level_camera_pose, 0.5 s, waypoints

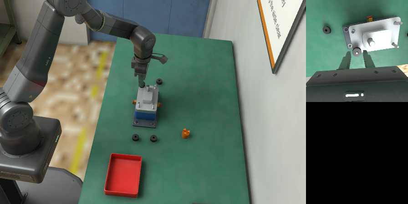R 18 1059 1054, 1 100 0, -16 0 -99, 34. Base. Camera 1175, 5 75 66, 100 -6 0
R504765513501600500484500401034 B500500500

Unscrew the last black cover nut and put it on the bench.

R505766513501600500405501469034
